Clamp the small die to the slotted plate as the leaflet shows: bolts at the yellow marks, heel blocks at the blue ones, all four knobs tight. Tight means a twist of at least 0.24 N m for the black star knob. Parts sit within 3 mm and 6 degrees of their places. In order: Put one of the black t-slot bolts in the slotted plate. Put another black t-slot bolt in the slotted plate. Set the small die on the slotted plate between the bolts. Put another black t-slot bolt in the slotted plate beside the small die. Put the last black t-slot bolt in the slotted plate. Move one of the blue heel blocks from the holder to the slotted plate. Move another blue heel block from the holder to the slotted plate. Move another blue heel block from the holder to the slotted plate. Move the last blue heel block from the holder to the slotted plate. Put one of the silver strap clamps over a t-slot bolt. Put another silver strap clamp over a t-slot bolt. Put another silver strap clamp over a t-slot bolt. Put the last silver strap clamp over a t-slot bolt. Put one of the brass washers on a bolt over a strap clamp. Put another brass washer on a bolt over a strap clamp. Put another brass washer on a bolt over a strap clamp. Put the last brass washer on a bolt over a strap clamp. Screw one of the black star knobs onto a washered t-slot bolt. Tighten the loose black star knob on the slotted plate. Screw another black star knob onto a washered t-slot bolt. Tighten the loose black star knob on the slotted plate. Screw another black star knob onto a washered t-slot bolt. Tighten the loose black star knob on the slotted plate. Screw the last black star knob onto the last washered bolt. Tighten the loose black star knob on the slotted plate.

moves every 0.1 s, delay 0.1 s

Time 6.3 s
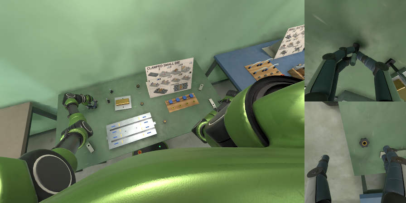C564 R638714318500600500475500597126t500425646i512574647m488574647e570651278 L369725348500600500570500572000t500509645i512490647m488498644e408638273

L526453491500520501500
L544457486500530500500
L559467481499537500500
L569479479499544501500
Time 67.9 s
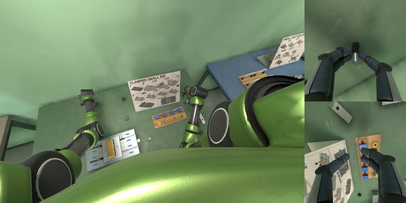C564 R564697349500600500525500403026t500478645i512521647m488521646e547654249 L368725355499600500414500551014t500515645i512484646m488485647e422643273

Lt500495500i500504500m500505500
Lt500495500i500504500m500505500
Lt500495500i500504500m500505500
Lt500498500i500505500m500505500
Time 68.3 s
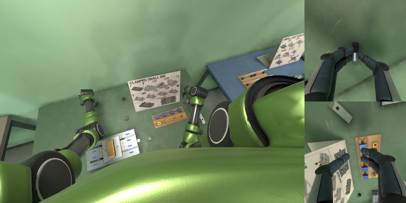C564 R564697349500600500525500403026t500478645i512521647m488521646e547654249 L368725355499600500414500551004t500510646i512488647m488491647e422643273

Li500502499m500501499
Lt500496497i500504498m500502498
Lt500492496i500506497m500504497
hold
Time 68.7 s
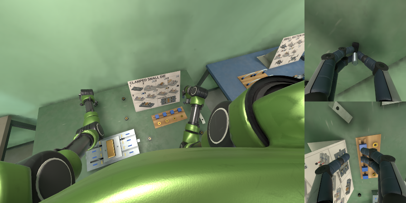C564 R564697349500600500525500403026t500478645i512521647m488521646e547654249 L368725355499600500414500551000t500509645i512489647m488494645e422643273

Li500507497
hold
Li500508497
hold
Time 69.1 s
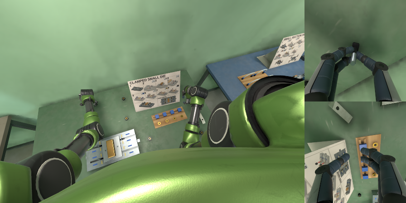C564 R564697349500600500525500403026t500478645i512521647m488521646e547654249 L368725355499600500414500551000t500508644i512489646m488497644e422643273

hold
L501489499
L502477498
L509462492500499500500
L518454484500498500500
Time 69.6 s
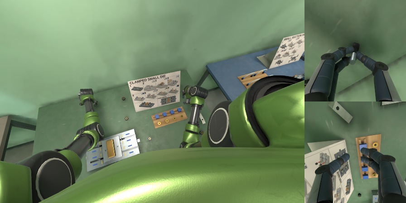C564 R564697349500600500525500403026t500478645i512521647m488521646e547654249 L368722355499600500414500551000t500507644i512489647m488497644e422644271

L533457472500498499500
L545466463500498499500
L554478456499498499500
L558486454499498499500
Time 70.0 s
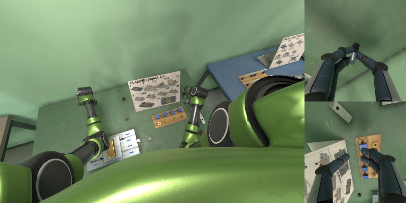C564 R564697349500600500525500403026t500478645i512521647m488521646e547654249 L378708347500600501413499549000t500507644i512489647m488497644e430650260

L559492453499498499500
L559496453499497498500
L559499453498496498500
L558500452498496498500
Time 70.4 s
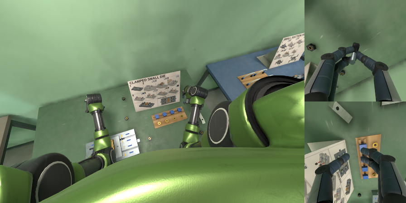C564 R564697349500600500525500403026t500478645i512521647m488521646e546654250 L401704329501600500411500546000t500507644i512489647m488497644e441655236

L558500452
L559500452499498498500
L559501452t500496498i500509496
L558501452499501498500
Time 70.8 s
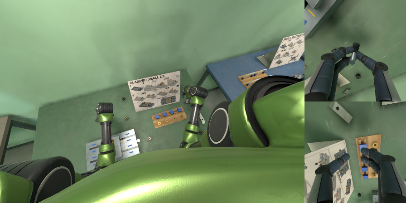C564 R564697349500600500525500403026t500478645i512521647m488521646e546654250 L419704315502600499410502543000t500507644i512489647m488497644e444654222

L558501453499504498500
L558500453499508498500
L559501453499512498500
L558501452498516498500
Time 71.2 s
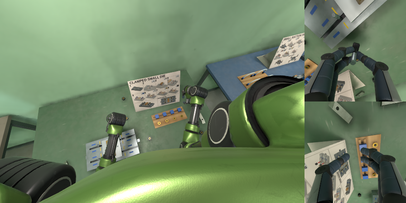C564 R564697350500600500525500403026t500478645i512521647m488521646e546654250 L439704299503600498412503547000t500508644i512489646m488497644e437651207

L558503452498521498500
L558505453498526498500
L558510453499530499500
L556515455499532499500
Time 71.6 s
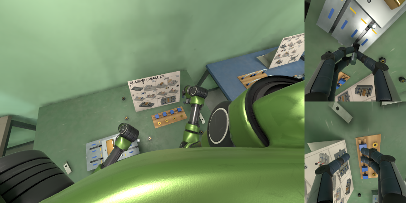C564 R564697350500600500525500403026t500478645i512521647m488521646e546654250 L460705282503600496425505566000t500508644i512489646m488497644e420647204

L547524462499528499500
L536533471498521499500
L522535482499512499500
L511531491499505499500
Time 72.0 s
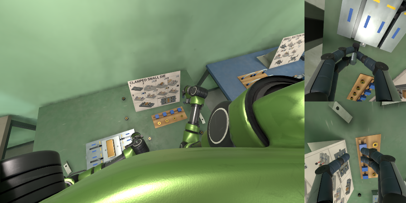C564 R564697350500600500525500403026t500478645i512521647m488521646e547654250 L477712269501600495451505587000t500508644i512489646m488497644e410647215

L503520497
hold
hold
L500500499500500499500
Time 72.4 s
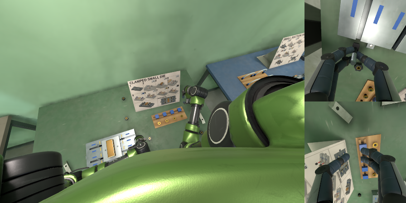C564 R564697350500600500525500403026t500478645i512521647m488521646e546654250 L479720267501600494455506589000t500508644i512489646m488497644e410648218

hold
hold
L498499499499501501500
L495498498499503502500
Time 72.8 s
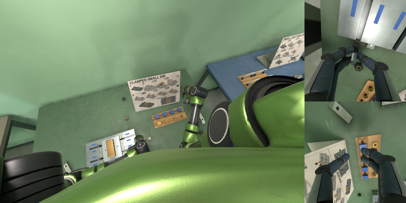C564 R564697350500600500525500403026t500478645i512521647m488521646e546654250 L479720267502600494455506589000t500508644i512489646m488497644e410648217

L494498497499503502500
L494499497
L493500497
L493500497
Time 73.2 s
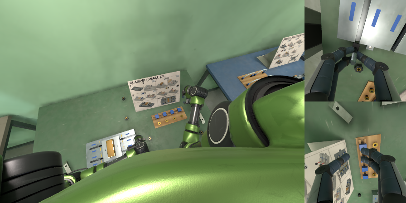C564 R564697350500600500525500403026t500478645i512521647m488521646e546654250 L478720266500600493457507590000t500508644i512489646m488497644e409647217

L493500497
L495499498
hold
hold
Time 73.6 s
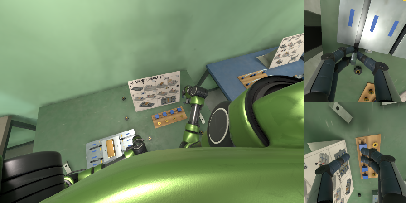C564 R564697350500600500525500403026t500478645i512521647m488521646e546654250 L475720265500600493457507590000t500508644i512489646m488497644e408646215

hold
L497501498
L495502497
L490502496
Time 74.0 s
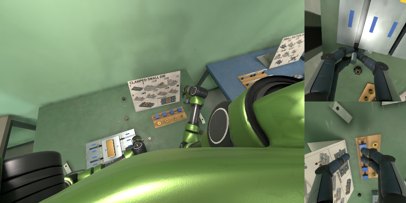C564 R564697350500600500525500403026t500478645i512521647m488521646e546654250 L475720265500600493457507590000t500508644i512489646m488497644e407646215

L487501495
L483500494
L479500493
L472500491
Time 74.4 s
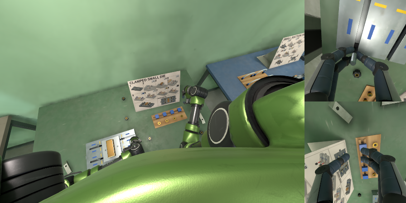C564 R564697350500600500525500403026t500478645i512521647m488521646e546654250 L471721264500600493457507590000t500508644i512489646m488497644e404644213

L465500488
L460500486
L459500486
L463500487
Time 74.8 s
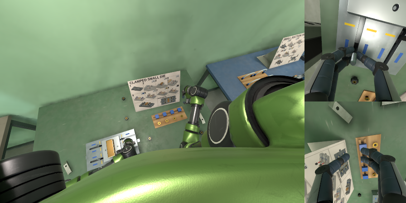C564 R564697350500600500525500403026t500478645i512521647m488521646e546654250 L459721260500600492458507590000t500508644i512489646m488497644e397638204

L471500490
L483499494
hold
L498500499500500501500
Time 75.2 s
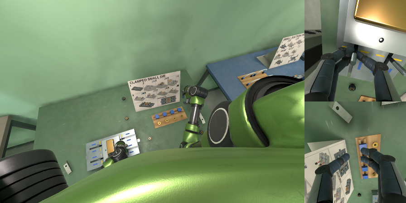C564 R564697350500600500525500403026t500478645i512521647m488521646e547654251 L449720257500600493457507590000t500508644i512489646m488497644e397632192

hold
Lt500496499i500509496
hold
L502500500
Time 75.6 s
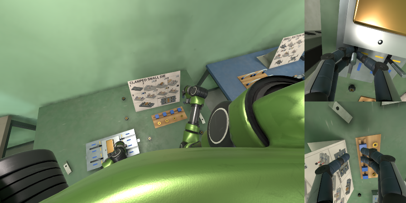C564 R564697350500600500525500403026t500478645i512521647m488521646e547654250 L448720257500600493457507590000t500508644i512489646m488497644e396631192

L503500500
hold
hold
hold
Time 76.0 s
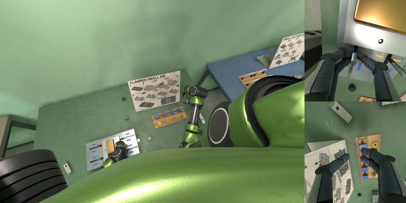C564 R564697350500600500525500403026t500478645i512521647m488521646e547654250 L448720257499600493457506590000t500508645i512489646m488497644e396632193

R492503503500498500500t500495500i500505500m500505500 Lt500497499i500507497m500501500
R482507506500496500500t500489500i500511500m500512500 Lt500499500i500502499
R467514509500494500500 Lt500501500i500499500m500499500
R457521506500493500500 Lt500502500i500498500m500497500
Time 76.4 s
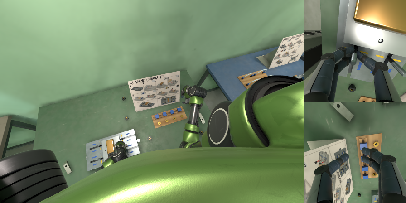C564 R562698351500600500527500404034t500474645i512525647m488525646e547654251 L448720257499600493457506590000t500508645i512489646m488497644e396632193

R454528494 L500500500t500504500i500497500m500496500
R458532478 L500498500t500505500i500496500m500495500
R472530462500501500500 L500489500t500513500i500489500m500487501
R486526454500503500500 L500478499t500512501i500491500m500487502
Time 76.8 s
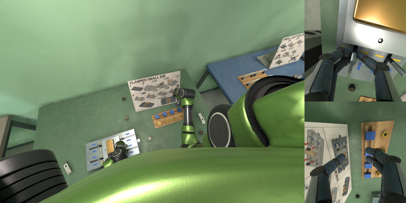C564 R546707349500600500533499405048t500467645i512532647m488532646e549654247 L449720257499600492457507590005t500511645i512486646m488494644e396632192

R496521459 L501466498t500508501i500495500m500488502
R501518471501503501500 L501459500500499500500
R502511485 L499453506500496500500i500501500
L496452513500492500500
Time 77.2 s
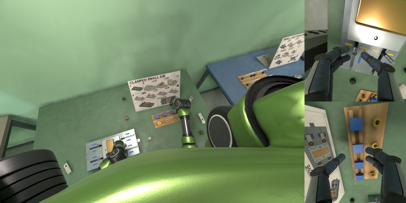C564 R543715336500600500530500405048t500467645i512532647m488533646e550651234 L449710257500600493457506590026t500522646i512478646m488481646e394630192

L492457525501486500500
L489464535501482500500
L483467543502478501500
L475465547502474501500
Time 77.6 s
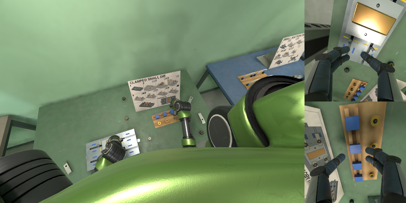C564 R543716335500600500529500404048t500467645i512532647m488533646e550650232 L446695264501600493445506583026t500522646i512479646m488480646e409632181

L465463547502470501500
L455461541502467501500
L447460532502466502500
R499500500 L441460520502465503500
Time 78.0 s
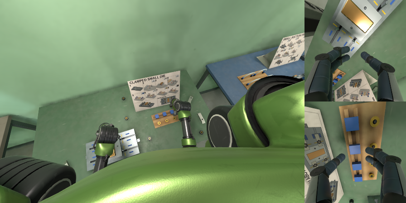C564 R543716335500600500529500404048t500467645i512532647m488533646e550650232 L435682281503600496420504559026t500522646i512479646m488480646e436643189

L439462510502466503500
L441466501501469502500
L449475496501474502500
L462489495500481502500
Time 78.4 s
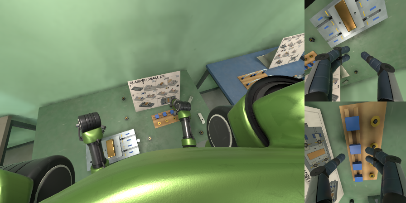C564 R543716334500600500529500404048t500467645i512532647m488533646e550650232 L414669286502600500403502523026t500522646i512479646m488480646e449651207

L477500496500488502500
L489504498
hold
hold
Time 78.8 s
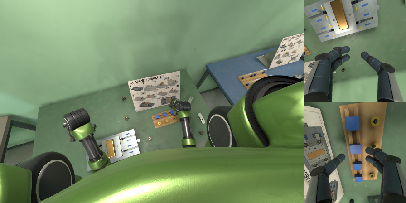C564 R543716334500600500529500404048t500467645i512532647m488533646e550650232 L404666285501600501400501505026t500522646i512479646m488480646e450652214

hold
hold
hold
hold
R500500499
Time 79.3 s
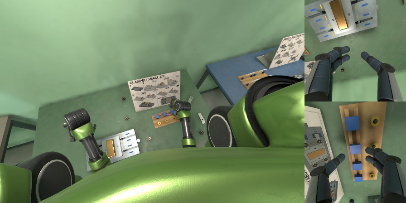C564 R543716334500600500529500404048t500467645i512532647m488533646e550650232 L403667285500600500400500504026t500522646i512479646m488480646e450652214

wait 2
R501511499500499500500
R501522499t500502500i500498500m500497500
R501528499t500504500i500497500
R501525499t500502500i500498500
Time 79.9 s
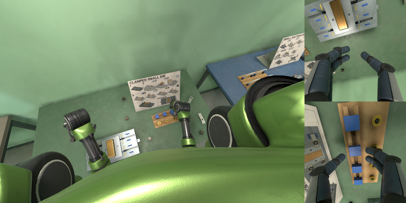C564 R543721334500600500530500404047t500467645i512532647m488532646e550650232 L403667285500600500400500504026t500522646i512479646m488480646e450652214

R500516499t500505499i500495499m500496499
R500507499500499500500t500499500i500499500m500499500
Rt500499500
Rt500503501i500497501m500497501
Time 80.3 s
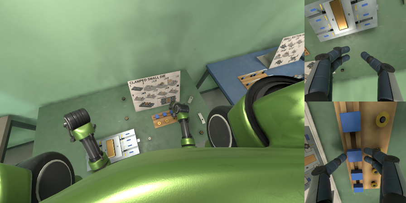C564 R543726334500600500530500405041t500470645i512528646m488529646e550651233 L403667285500600500400500504026t500522646i512479646m488480646e450652214

Ri500495500
Rm500496500
Rt500505500i500494500m500495500
Rt500506500i500495500m500495500
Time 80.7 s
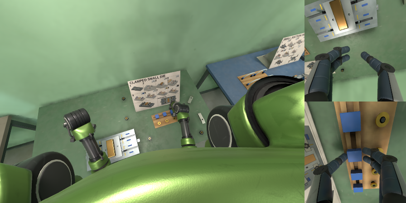C564 R543726334500600500530500405034t500474646i512524647m488525647e550651233 L403667285500600500400500504026t500522646i512479646m488480646e450652214

Rt500501500i500495500m500495500
Ri500500499m500498500
Rt500507497i500494498m500496498
Rt500515495i500491497m500492497
Rt500519493i500487496m500488496
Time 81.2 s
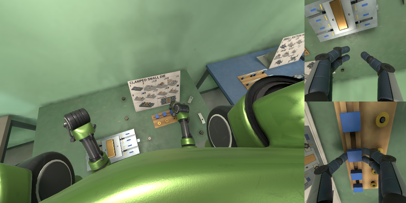C564 R543726334500600500530500405030t500475645i512523647m488523646e550651233 L403667285500600500400500504026t500522646i512479646m488480646e450652214

Rt500517494i500487496
Ri500486496
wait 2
R500489500
R499478499
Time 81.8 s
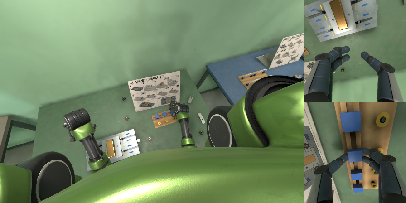C564 R543726334500600500530500405028t500477645i512522646m488523646e550651233 L403667285500600500400500504026t500522646i512479646m488480646e450652214

R493467493500494500500
R484463484500486500500
R469467472500473500500
R457475462500463500500 L500500498
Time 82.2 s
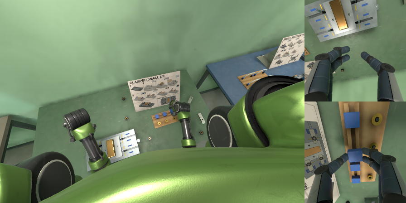C564 R541717332500600500536500407028t500477645i512523647m488523646e550650230 L403667285500600500400500504026t500522646i512479646m488480646e450652214

R449484454499453500500
R447490452499446500500
R448495453499441501500
R451497456499439501500
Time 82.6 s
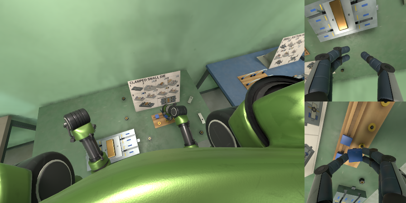C564 R525710318502600500578499437028t500477645i512523647m488523646e559647224 L403667285500600500400500504026t500522646i512479646m488480646e450652214

R453499459499439502500
R454499460499439501500
R455499461498439501500
R456499460498438501500
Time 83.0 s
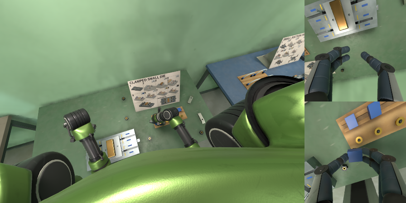C564 R507709303501600501600498506028t500477645i512523647m488523646e567647229 L403667285500600500400500504026t500522646i512479646m488480646e450652214

R454499460498438501500
R453499458498439501500
R450498456498440500500
R447498453498441500500
